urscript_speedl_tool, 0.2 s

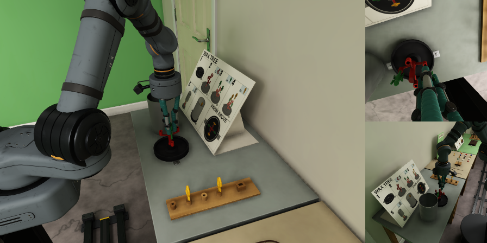R -79 487 714, -1 100 -3, 71 -1 -71, 14. Base. Camera 1389, -4 54 84, 100 7 0

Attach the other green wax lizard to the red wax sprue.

speedl(in_tool([0.002, -0.002, 0.022, 0.00, 0.00, 0.00]), a=5)
rq_move(237)
set_base([0.000, 0.000, 0.00])
